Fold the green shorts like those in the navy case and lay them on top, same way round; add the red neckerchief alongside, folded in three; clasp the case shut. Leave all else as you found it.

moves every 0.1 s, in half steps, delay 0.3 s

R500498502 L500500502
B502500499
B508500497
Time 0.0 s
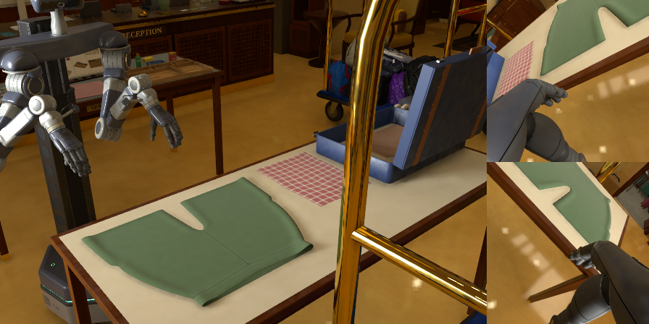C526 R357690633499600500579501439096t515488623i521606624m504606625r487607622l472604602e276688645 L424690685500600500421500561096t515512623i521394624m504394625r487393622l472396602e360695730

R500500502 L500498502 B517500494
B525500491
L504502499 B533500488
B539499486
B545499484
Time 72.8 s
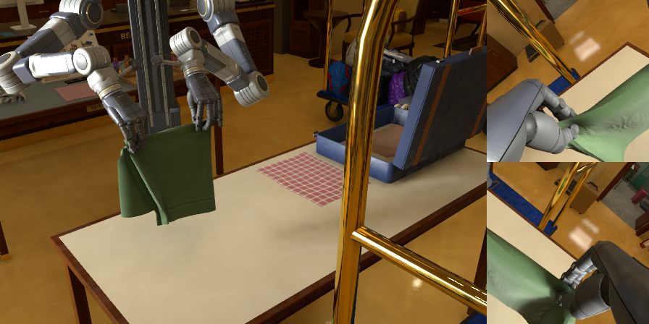C526 R439629538506600506573500431003t516531624i522549625m506549625r487548622l473584610e345593584 L474629568493600496445499583003t517461623i523445627m504440623r487449622l472413610e509623634

B484541512
B483545513
B481549513
B480552514
B479555515
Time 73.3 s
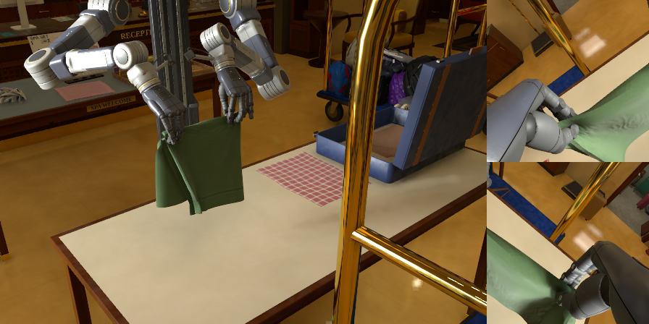C526 R462629551506600507575500434003t516531624i522549625m506549625r487548622l473584610e365593593 L496629583493600496442499581003t517461623i523445627m504440623r487449622l472413610e528623649

B478558516
B477560517
L503498504 B476562517
B476564517
B475565518
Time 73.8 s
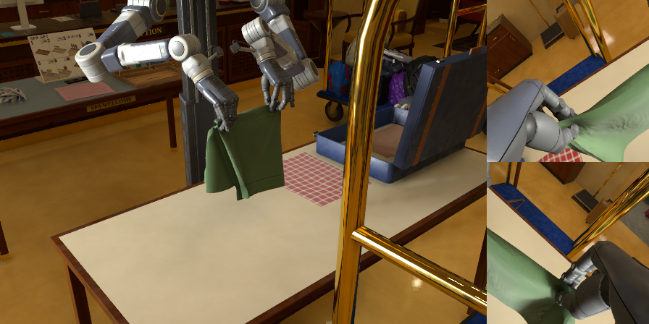C526 R495629573505600507579500439003t516531624i522549625m506549625r487548622l473584610e395593608 L528629606493600496437499578003t517461623i523445627m504440623r487449622l472413610e555623673

B474566519
B474567519
B474568519
B473569519
B473569519
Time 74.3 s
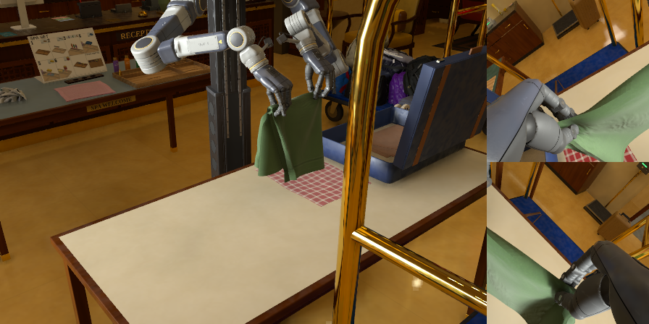C526 R534629600505600507583500444003t516531624i522549625m506549625r487548622l473584610e431593629 L564629636493600495432499573003t516461623i523445627m504440623r487449622l472413610e585623704

B474568518
B474567518
B474566518
B475564518
B476563518
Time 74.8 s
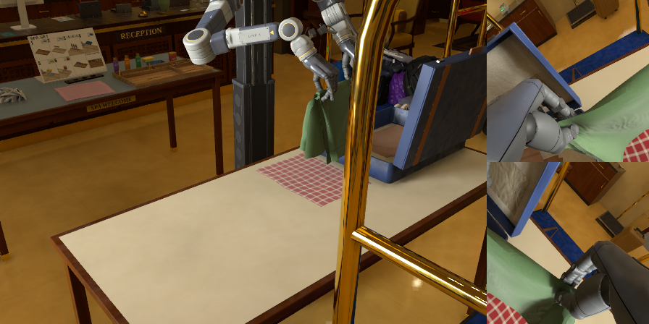C526 R572628633504600508587500450003t517531624i522549625m506549625r487548622l473584610e468593653 L600629670494600494427499568003t516461623i523445627m504440623r487449622l472413610e616623740

B477561517
B477559516
B478556515
B480554515
B481551514
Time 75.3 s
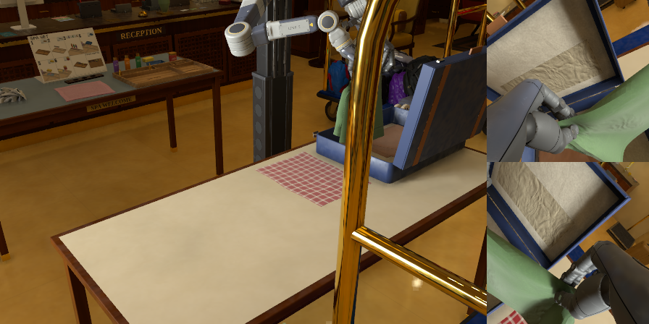C526 R605628665504600508590500457003t517531624i522549625m506549625r487548622l473584610e500593678 L630629704494600494422499563003t516461623i523445627m504440623r487449622l472413610e642623775

B482547513
B483543512
B485540511
B487536510
B488532509
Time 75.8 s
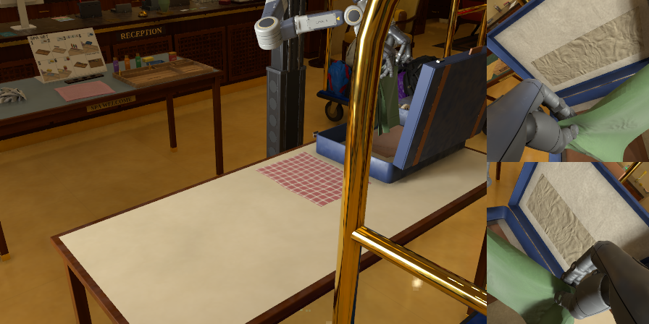C526 R630628692503600508592500461003t517531624i522549625m506549625r487548622l473584610e525593701 L653629733494600494419499558003t516461623i523445627m504440623r487449622l472413610e661623806

B489527508
B491523506
B493519505
B495514504
B497509502
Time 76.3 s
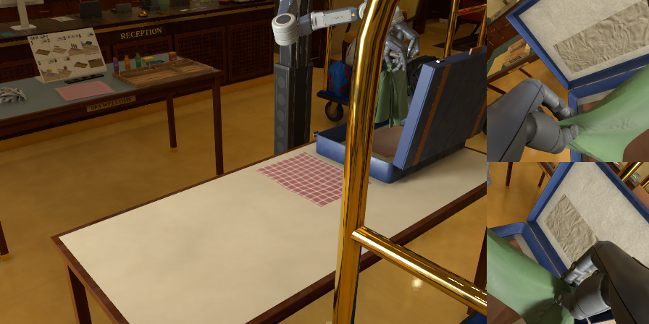C526 R646628711503600508594500465003t517531624i522549625m506549625r487548622l473584610e541593716 L667629752494600493417499556003t516461623i523445627m504440623r487449622l472413610e673623826

B499505501
hold
hold
hold
hold
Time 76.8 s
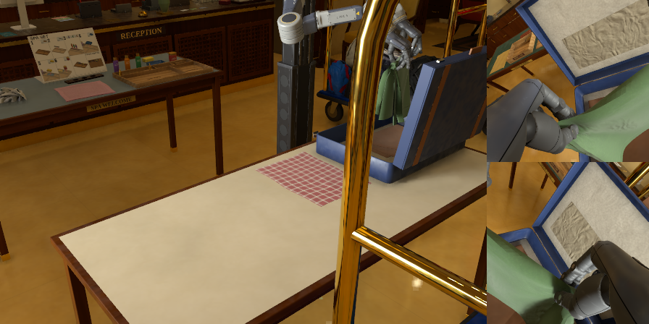C526 R650628716503600508594500466003t517531624i522549625m506549625r487548622l473584610e546593722 L671629758495600493416499555003t516461623i523445627m504440623r487449622l472413610e677623833

hold
hold
hold
hold
hold
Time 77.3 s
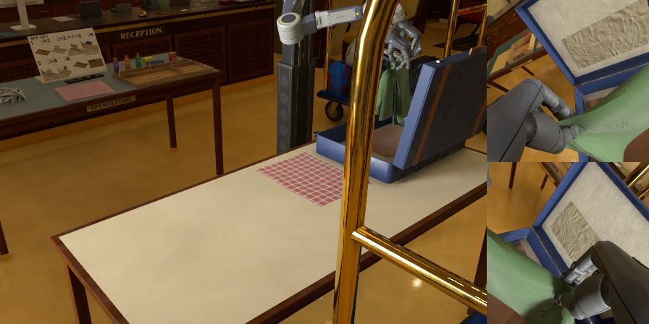C526 R650628716503600508594500466003t517531624i522549625m506549625r487548622l473584610e546593722 L671628758495600494416499555003t516461623i523445627m504440623r487449622l472413610e677623833

R498498502
hold
hold
hold
hold
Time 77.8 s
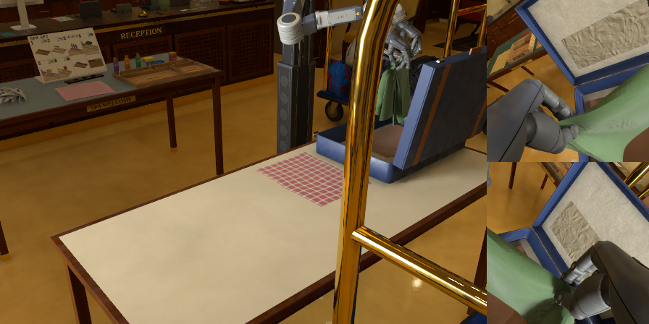C526 R650629716503600508594500466003t517531624i522549625m506549625r487548622l473584610e546593722 L671629757495600494416499555003t516461623i523445627m504440623r487449622l472413610e677623833

hold
hold
hold
hold
hold
hold
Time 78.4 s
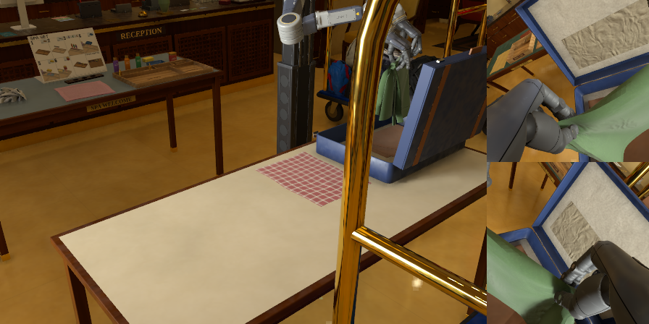C526 R650629716503600508594500466003t517531624i522549625m506549625r487548622l473584610e546593722 L671629757495600494416499555003t516461623i523445627m504440623r487449622l472413610e677623833

hold
R502498500500502500500 L506498497500502500500
R508498497500504500500 L515498491500504500500
R513498492500508500500 L525500483500508498500
R516500489502510500500 L533502478502510498500
R516500489502510500500 L537502477502512500500
